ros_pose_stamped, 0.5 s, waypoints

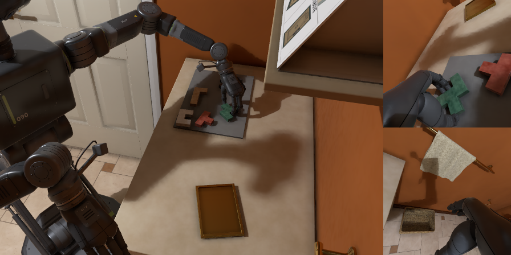R 598 -138 258, 0 0 -100, 100 0 0, 96, tips 15 -12 123, 21 106 124, 4 106 125, -13 107 122, -28 104 102. L 371 624 28, 3 -1 -100, -96 28 -3, 49, tips 15 -14 125, 24 -78 125, 7 -78 125, -10 -41 58, -21 -40 53. Base. Camera 984 -307 970, -48 54 -69, 75 66 0
right_pose: {position: {x: 0.5978, y: -0.1377, z: 0.2576}, orientation: {x: -0.707, y: -0.707, z: 0.002, w: 0.000}}
right_gripper: {position: 0.0960}
right_thumb: {thumb_x: 0.0149, thumb_y: -0.0120, thumb_z: 0.1231}
right_index: {index_x: 0.0211, index_y: 0.1056, index_z: 0.1242}
right_middle: {middle_x: 0.0039, middle_y: 0.1063, middle_z: 0.1253}
right_ring: {ring_x: -0.0125, ring_y: 0.1067, ring_z: 0.1216}
right_little: {little_x: -0.0282, little_y: 0.1043, little_z: 0.1022}
left_pose: {position: {x: 0.3710, y: 0.6236, z: 0.0281}, orientation: {x: -0.599, y: 0.800, z: -0.013, w: 0.007}}
left_gripper: {position: 0.0490}
left_thumb: {thumb_x: 0.0152, thumb_y: -0.0139, thumb_z: 0.1245}
left_index: {index_x: 0.0236, index_y: -0.0780, index_z: 0.1255}
left_middle: {middle_x: 0.0067, middle_y: -0.0779, middle_z: 0.1254}
left_ring: {ring_x: -0.0097, ring_y: -0.0406, ring_z: 0.0585}
left_little: {little_x: -0.0213, little_y: -0.0397, little_z: 0.0531}
base: {forward: 0.0000, left: 0.0000, turn_left: 0.000}

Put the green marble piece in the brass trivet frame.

right_pose: {position: {x: 0.5972, y: -0.1378, z: 0.2580}, orientation: {x: -0.707, y: -0.707, z: 0.001, w: 0.000}}
left_pose: {position: {x: 0.4046, y: 0.5703, z: 0.0633}, orientation: {x: -0.574, y: 0.819, z: -0.014, w: 0.006}}
left_gripper: {position: 0.0345}
left_thumb: {thumb_x: 0.0173, thumb_y: -0.0452, thumb_z: 0.1173}
left_index: {index_x: 0.0228, index_y: -0.0618, index_z: 0.1231}
left_middle: {middle_x: 0.0062, middle_y: -0.0617, middle_z: 0.1212}
left_ring: {ring_x: -0.0106, ring_y: -0.0423, ring_z: 0.0559}
left_little: {little_x: -0.0213, little_y: -0.0407, little_z: 0.0512}
base: {forward: 0.0000, left: 0.0001, turn_left: 0.000}
